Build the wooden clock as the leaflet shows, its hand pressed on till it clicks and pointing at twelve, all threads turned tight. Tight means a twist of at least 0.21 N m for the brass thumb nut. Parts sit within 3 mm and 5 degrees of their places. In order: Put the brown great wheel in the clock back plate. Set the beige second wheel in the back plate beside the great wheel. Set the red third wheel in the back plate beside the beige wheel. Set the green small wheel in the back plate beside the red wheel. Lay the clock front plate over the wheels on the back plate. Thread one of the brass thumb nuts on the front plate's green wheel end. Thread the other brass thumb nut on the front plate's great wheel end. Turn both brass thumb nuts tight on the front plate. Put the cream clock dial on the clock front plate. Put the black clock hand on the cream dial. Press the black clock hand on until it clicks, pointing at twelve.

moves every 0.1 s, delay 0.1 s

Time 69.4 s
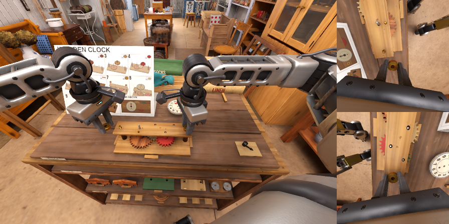C545 R517589321500600500472500596025e589535318 L451584320500600500463500407025e399534269 E477545

L515500509500490500500
hold
L501500501
hold
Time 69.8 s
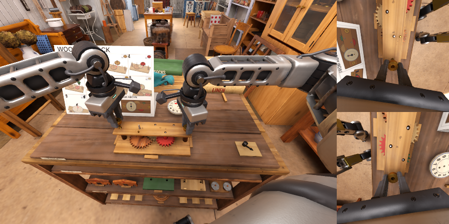C545 R517589321500600500472500596025e589535318 L457583323500600500478500402025e405534274 E477545

hold
L500503500
L500507500
L500509500
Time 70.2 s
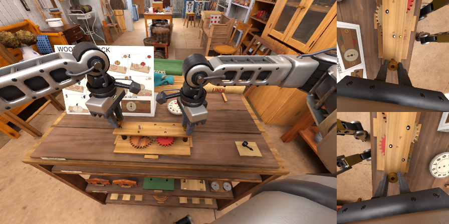C545 R517589321500600500472500596025e589535318 L458584324500600500478500403025e406534274 E477545

L500508500
L500509500
L500509500500503500500
L500505500500521500500
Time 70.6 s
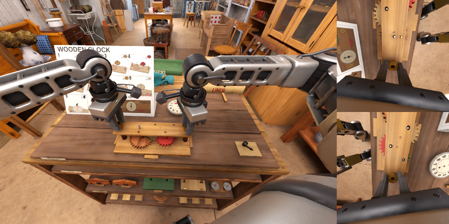C545 R517589321500600500472500596025e589535318 L458588324500600500477500403025e406536274 E477545

L500501500500541500500
L499500500500550500500
L499500500500552500500
L499500500500552500500
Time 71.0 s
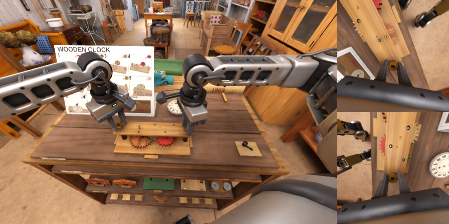C545 R517589321500600500472500596025e589535318 L458589324500600500425500433025e405536274 E477545

L500500500500551500500
L500500500500551500500
L500500500500552500500
L500500500500552500500
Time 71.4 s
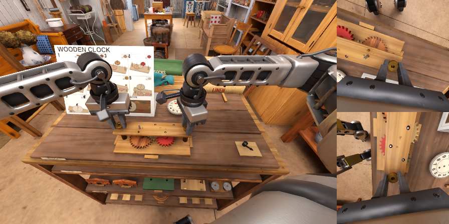C545 R517589321500600500472500596025e589535318 L458589324500600500400500506025e405535274 E477545

L500500500500551500500
L500500500500551500500
L500500500500552500500
L500500500500552500500
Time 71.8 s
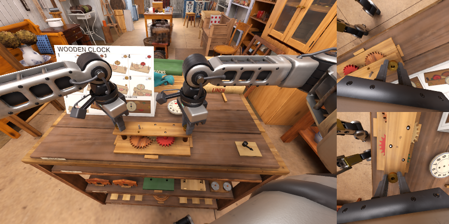C545 R517589321500600500472500596025e589535318 L458589324500600500434500575025e405534274 E477545

L500500500500552500500
L500500500500552500500
L500500500500551500500
L500500500500551500500
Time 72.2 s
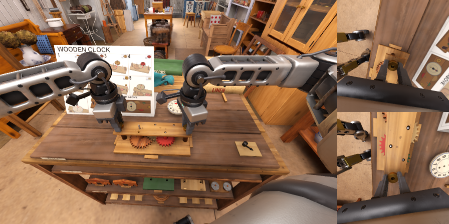C545 R517589321500600500472500596025e589535318 L457589324500600500507500600025e405534274 E477545

L500500500500552500500
L500500500500552500500
L500500500500551500500
L500500500500551500500
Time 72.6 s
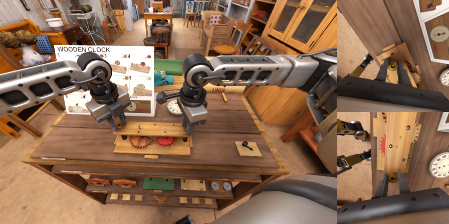C545 R517589321500600500472500596025e589535318 L457589324500600500575500566025e405533274 E477545

L500500500500552500500
L500500500501552500500
L500500500501552500500
L500500500500552500500
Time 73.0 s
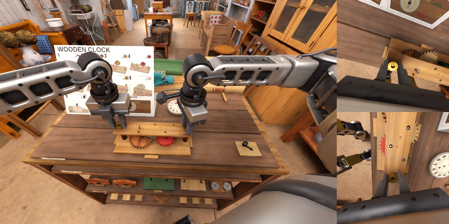C545 R517589321500600500472500596025e589535318 L458589324500600500600500493025e405533274 E477545

L500500500500548500500
L500500500500529500500
L500500500500510500500
hold
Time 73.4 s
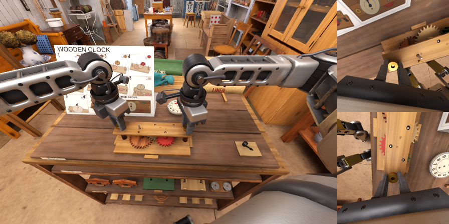C545 R517589321500600500472500596025e589535318 L458589324500600500581500441025e405532274 E477545

hold
R501500500500500500510 L500500500500500500510
hold
hold
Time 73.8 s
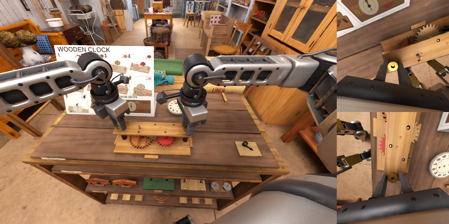C545 R517589321500600500472500596035e589535318 L458589324500600500581500441035e405532274 E477545

hold
L500500500500496500500
L500500500500478500500
R499500500500497500500 L500500500500459500500
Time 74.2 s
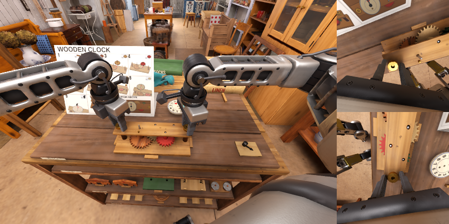C545 R517589321500600500472500596035e589535318 L458589324500600500582500443035e405532274 E477545

R499500500500478500500 L500500500500451500500
R500500500500459500500e501497500 L500500500500449500500
R501500500500451500500 L500500500500448500500
R500500500500449500500 L500500500500449500500
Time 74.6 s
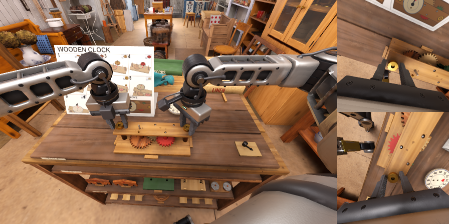C545 R517589321500600500435500576035e589535318 L458589324500600500598500518035e405533274 E477545

R500501500500448500500 L500501500500449500500e500499500
R500500500500448500500 L500500500500449500500
R500500500500449500500 L500500500500449500500
R500500500500449500500e501496500 L500500500500448500500
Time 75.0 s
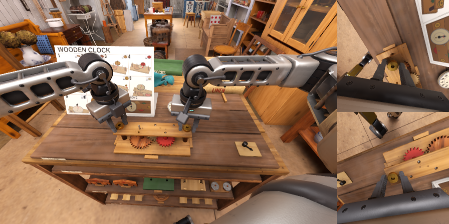C545 R517590321500600500400500508035e589535318 L458589324500600500557500582035e405533274 E477545

R500500500500449500500 L500500500500448500500
R500500500500449500500 L500500500500449500500
R500500500500448500500 L500500500500449500500
R500500500500448500500 L500500500501449500500
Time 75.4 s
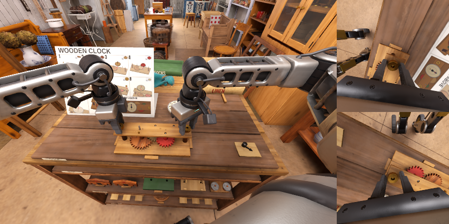C545 R517590321500600500424500435035e589534318 L458590324500600499482501598035e406534274 E477545

R500500500500449500500 L500500499501449500500
R500500500500449500500 L500500500500448500500
R500500500500449500500e499496501 L500500500500448500500
R500500500500449500500 L500500500500449500500e500501500
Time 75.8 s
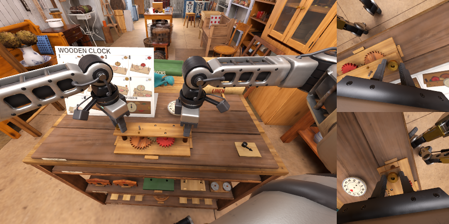C545 R517590321500600500492500400035e589534318 L458590324500600500417500556035e405535274 E477545

R500499500500449500500 L500499500500449500500
R500500500500448500500 L500499500500449500500
R500501500499448500500 L500502500500449500500
R500500500499449500500 L500500501500448500500
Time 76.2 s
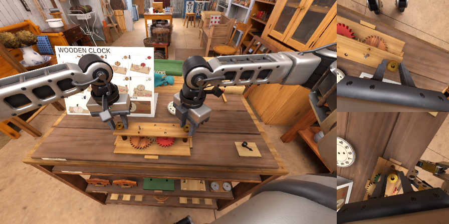C545 R517590321500600500565500424035e589532318 L458590324500600500402500482035e405535274 E477545

R500500500500449500500 L500500500500448500500
R500500500500449500500 L500500499500449500500
R500500500500449500500 L500500500500449500500
R500500500500449500500 L500500500500449500500
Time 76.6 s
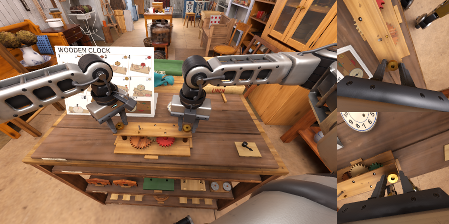C545 R517590321500600500600500492035e589533318 L458590324500600500443500418035e406537274 E477545

R500500500500448500500 L500500500500449500500
R500500500500448500500 L500500500500452500500
R500500500500449500500e501497500 L500500500500470500500
R500500500500453500500 L500500500500490500500
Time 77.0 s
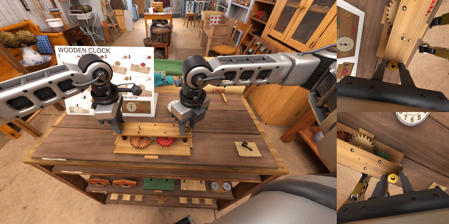C545 R517590321500600500576500565035e589533318 L458590324500600500512500401035e406538274 E477545

R500500500500470500500
hold
hold
R500500500500500500465 L500500500500500500465
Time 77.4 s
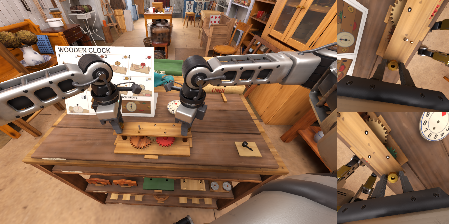C545 R517590321500600500548500588035e589532318 L458590324500600500515500401035e406538274 E477545

hold
hold
hold
R500500500500504500500
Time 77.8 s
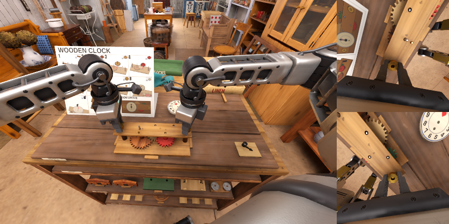C545 R517590321500600500548500588025e589532318 L458590324500600500515500401025e406538274 E477545

R500500500500522500500
R500500500500542500500 L500500500500504500500
R500500500500550500500e501500500 L500500500500522500500
R500500500500551500500 L500500500500541500500
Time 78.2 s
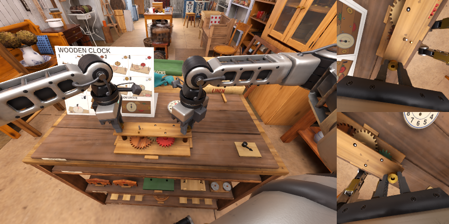C545 R517590321500600500580500560025e589533318 L458590324500600500508500400025e406538274 E477545

R500500500500552500500 L500500500500550500500
R500500500500552500500 L500500500500551500500
R500500500500551500500e501499500 L500500500500551500500
R500500500500551500500 L500500500500552500500e499494500
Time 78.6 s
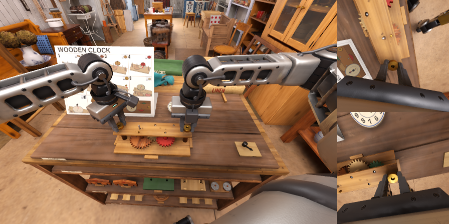C545 R517590321500600500599500486025e589533318 L458590324500600500439500421025e406537274 E477545

R500500500500552500500 L500500500500552500500
R500500500500552500500 L500500500500552500500
R500500500500552500500 L500500500500551500500
R500500500500552500500 L500500500500551500500
